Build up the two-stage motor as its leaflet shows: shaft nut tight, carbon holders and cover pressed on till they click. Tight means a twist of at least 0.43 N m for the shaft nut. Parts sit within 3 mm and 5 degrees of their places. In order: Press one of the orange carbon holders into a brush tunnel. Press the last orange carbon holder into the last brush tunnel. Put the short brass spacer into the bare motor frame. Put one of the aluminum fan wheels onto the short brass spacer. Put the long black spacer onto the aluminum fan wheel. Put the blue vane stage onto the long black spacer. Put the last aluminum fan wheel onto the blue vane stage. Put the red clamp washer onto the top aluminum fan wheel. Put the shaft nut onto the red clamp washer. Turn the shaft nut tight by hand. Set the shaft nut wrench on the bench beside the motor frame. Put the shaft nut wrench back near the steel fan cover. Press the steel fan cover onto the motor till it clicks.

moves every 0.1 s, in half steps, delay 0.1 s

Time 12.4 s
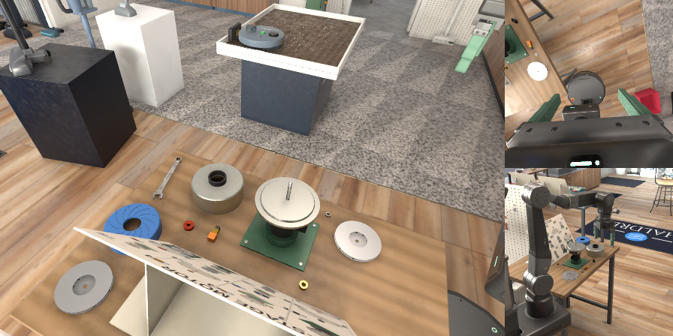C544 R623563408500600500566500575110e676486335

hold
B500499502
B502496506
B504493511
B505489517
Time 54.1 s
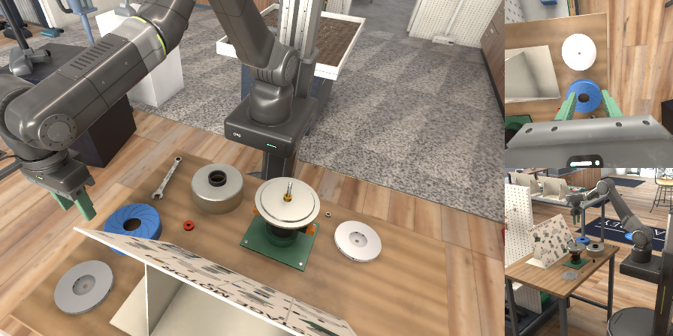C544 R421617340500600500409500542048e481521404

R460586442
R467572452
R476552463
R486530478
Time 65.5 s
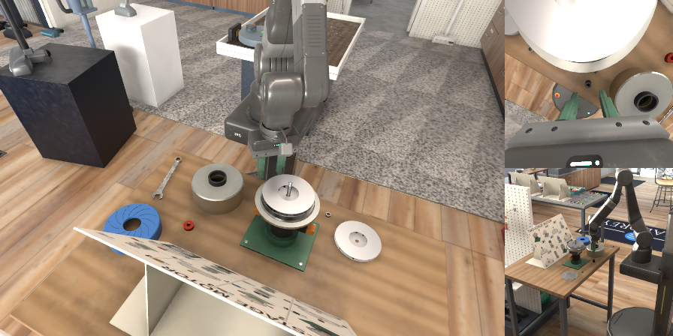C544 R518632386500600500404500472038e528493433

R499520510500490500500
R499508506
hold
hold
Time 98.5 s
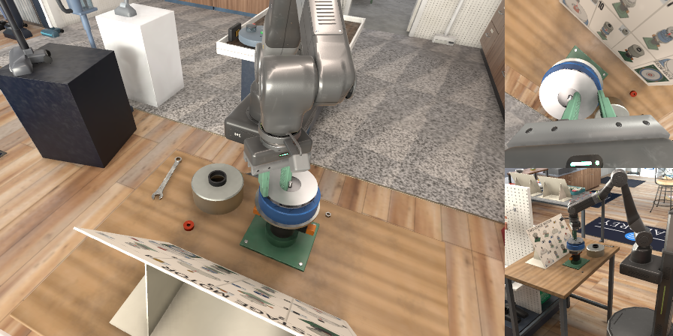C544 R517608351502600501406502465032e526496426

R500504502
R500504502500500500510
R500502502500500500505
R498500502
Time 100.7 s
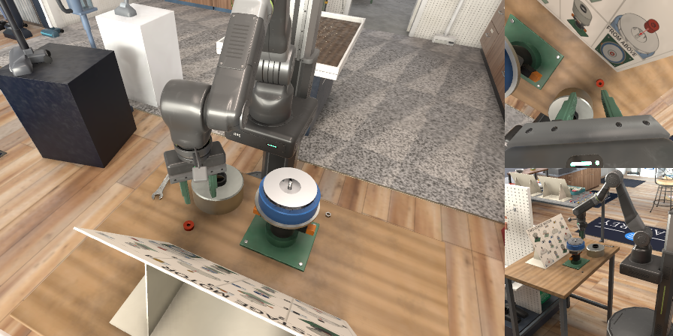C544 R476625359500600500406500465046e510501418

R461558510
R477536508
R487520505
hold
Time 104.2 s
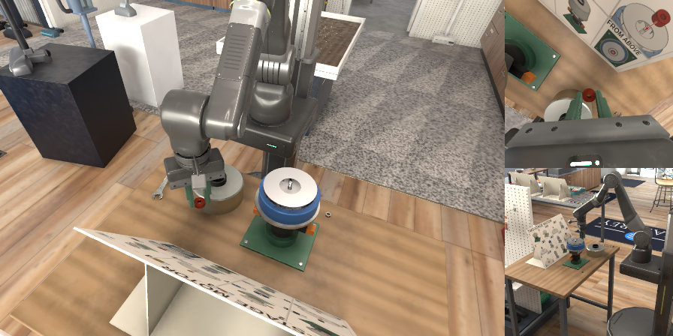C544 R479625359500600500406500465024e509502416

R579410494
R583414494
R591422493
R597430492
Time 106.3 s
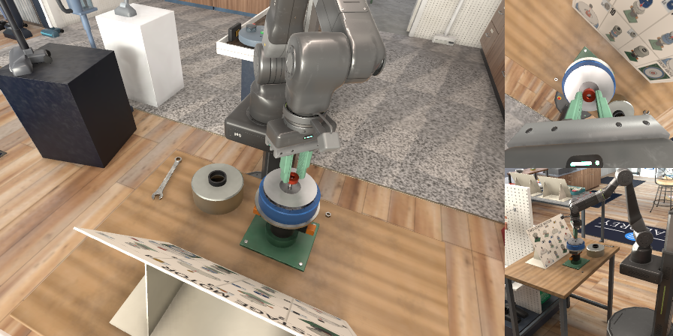C544 R526601354501600499406500465024e529493433

R498508504
R500508502
R500508502
R498508502
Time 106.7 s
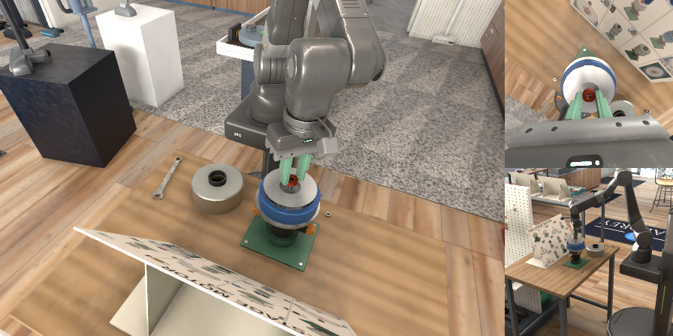C544 R525603354500600500406500466024e530494432

R498508502
R500508502
R500508502
R500508502
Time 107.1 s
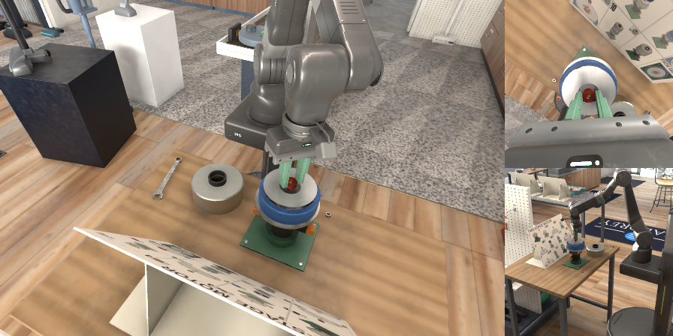C544 R525605354500600500406500466024e530494431

R500508502
R500508502
R500504502500500500510
R500502502500500500508
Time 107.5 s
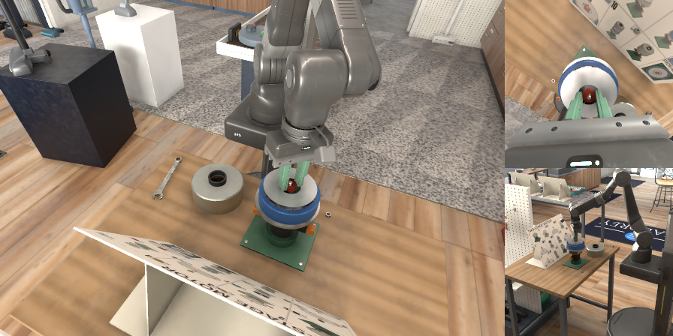C544 R525607354500600500406500466024e530494430

hold
hold
hold
hold
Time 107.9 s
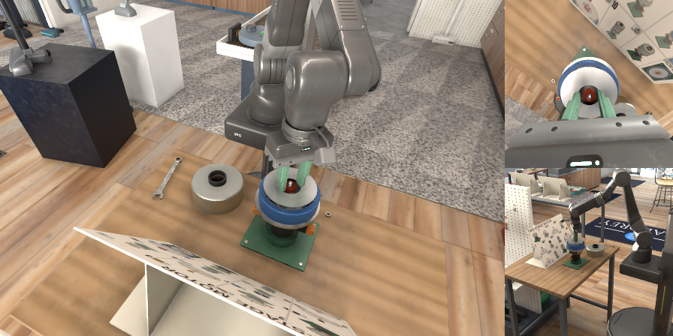C544 R525607354499600500406500466032e530495429

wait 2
R498480502
R502460504500498500500
R521450512498488500500
R546450523498478500500
R575472536500468500500
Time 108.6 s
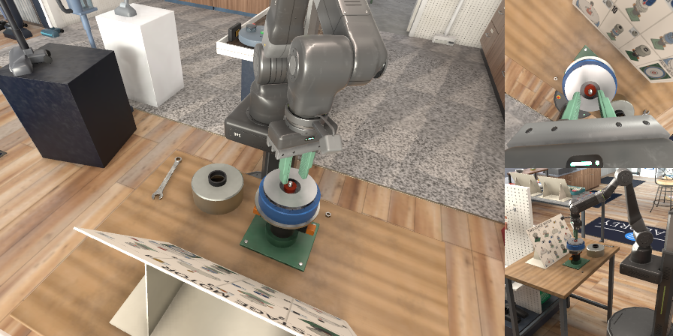C544 R527600355500600500407500463032e530493434

R594502544500464500500
R594536546500462500500
R580562546500462498500
R562584541500460498500
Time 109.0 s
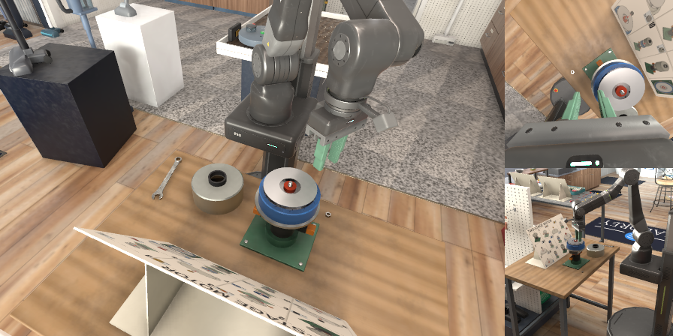C544 R545600363499600499420499440032e535491441

R545598533500460498500
R530608521500462498500
R519608512500464500500
R512592505500468500500
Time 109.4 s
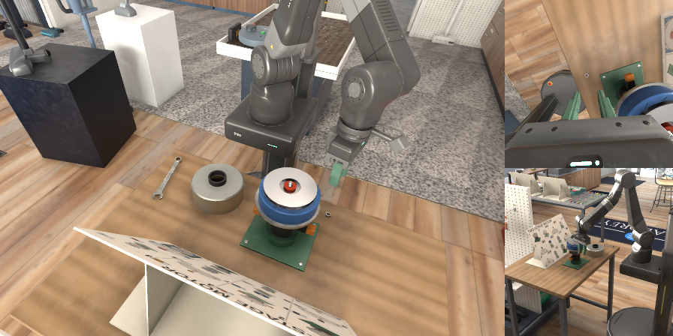C544 R556621370500600500441500419032e543495433

R506570503500476498500
R500544502498486498500
R500522500498492500500
R500506500
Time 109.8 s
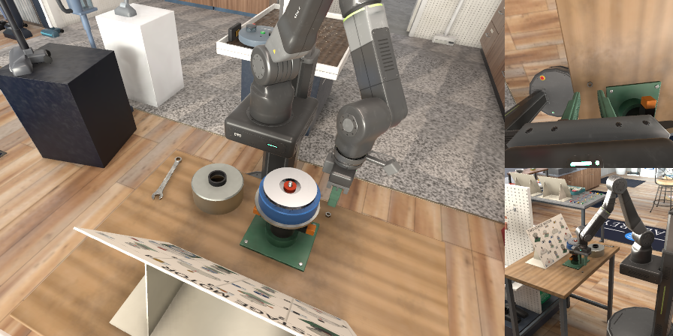C544 R558637371500600500457500410032e549501422

hold
R498498502
hold
hold
R498520500500522498500
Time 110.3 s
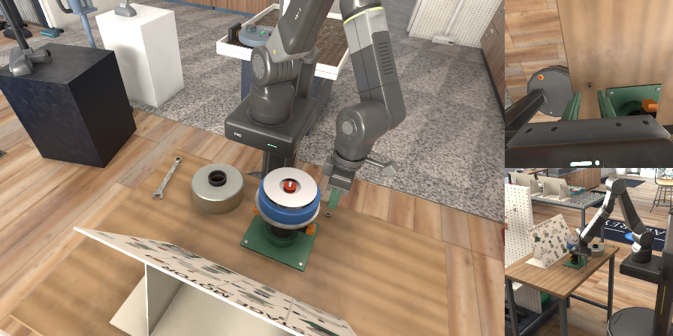C544 R558638371500600499458499409032e550502421

R496540500502542498500
R496548498502538500500
R498544500500526500500
R498536502500514500500
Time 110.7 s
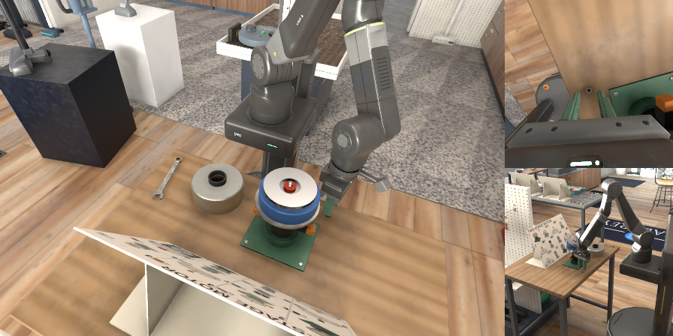C544 R558646370500600500438500422032e552506416

R498526502
R498516500
R500508500498500500468
R500502502
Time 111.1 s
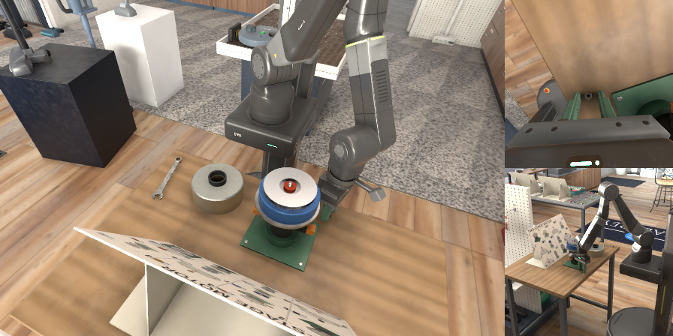C544 R558652370500600500435500424032e554510411

hold
R498500502
hold
hold
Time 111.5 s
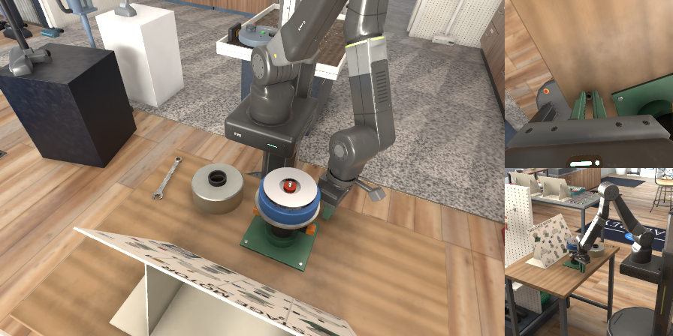C544 R558652370500600500435500424012e555510411

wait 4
R500478502
R500454502500494500500
R498428502500470500500
R498410502500444500500
R498390502500426500500
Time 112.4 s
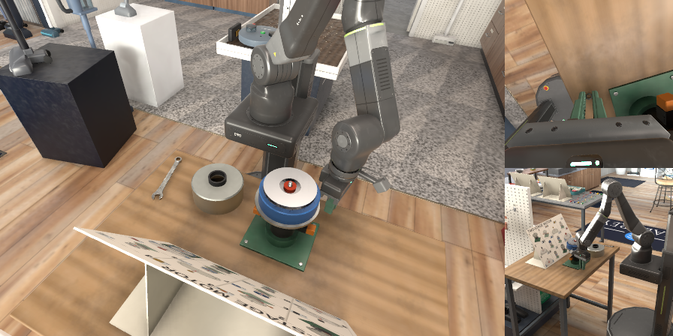C544 R558643370500600500442500418012e551505417

R498376502500416500500
R492372499500410500500
R486372495500410502500
R477376492500410502500
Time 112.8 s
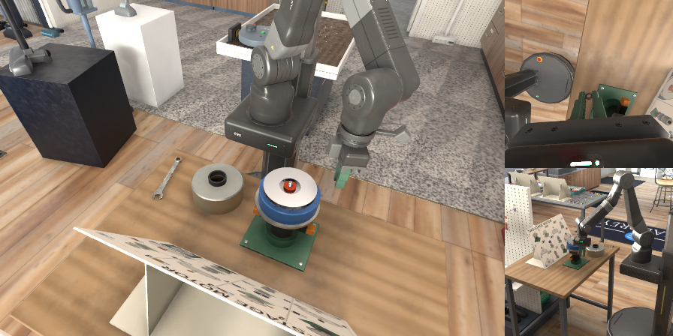C544 R557618370501600500499500400012e542494435

R465382486500410500500
R438402474500410500500
R415432461500408500500
R398478451500408502500
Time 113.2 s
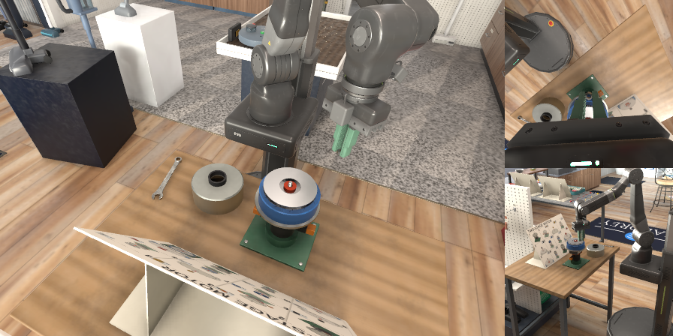C544 R549593367500600499562499421012e534489446

R396518451500410502500
R416546459500420502500
R442560474498436500500
R471550487498462500500
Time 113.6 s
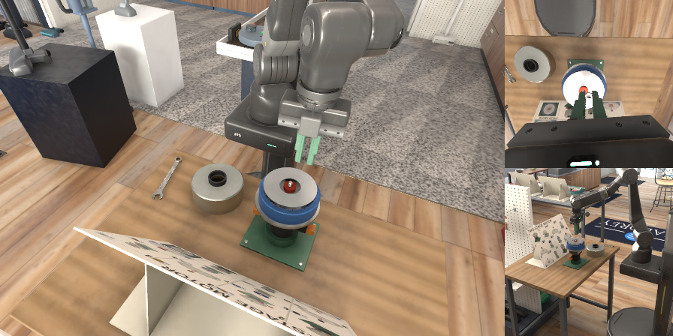C544 R529594357500600500597500474012e530491438

R490532497
R500516502
R502508504
hold
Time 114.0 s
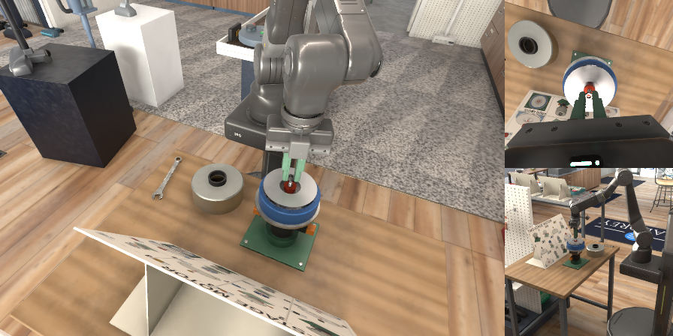C544 R525602355501600499600499491012e529493433

hold
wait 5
R500504500500498502500
R500508498
R500510498
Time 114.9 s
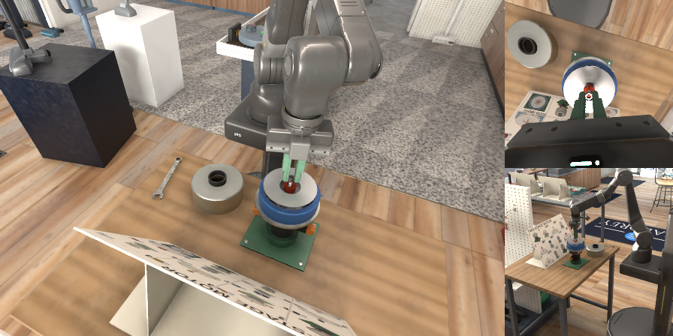C544 R525603355500600499600500491012e529493433

R500508500
R500506502
R500506502
hold
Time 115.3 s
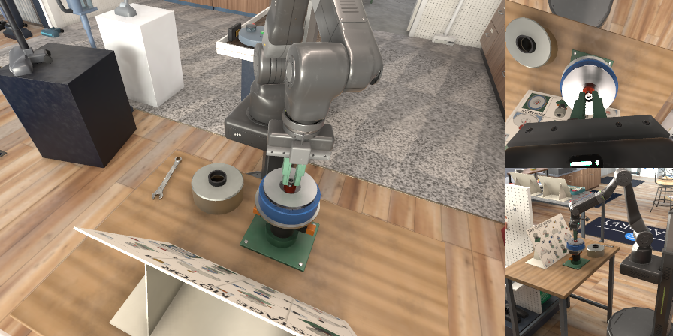C544 R525605354500600499600500492012e530494431

hold
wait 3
R500502502500522500500
R500500502500550500500
R500500502500580498500
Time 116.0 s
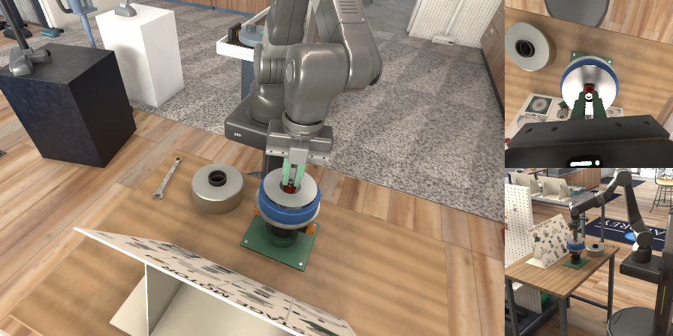C544 R525605354499600499598500480012e530494431

R500500502500600498500
R500500502500610500500
R502500500500612500500
R502500500500612500500
